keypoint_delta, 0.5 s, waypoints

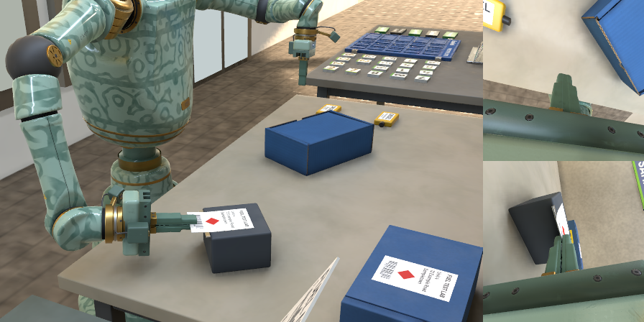R -96 510 898, 98 9 20, 9 -100 1, 0. L 179 438 1610, -4 99 -13, -28 -14 -95, 0. Base. Camera 589, 0 40 92, 100 0 0

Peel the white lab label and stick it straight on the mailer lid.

R499499501501501499501501499 L501500500 B500500500
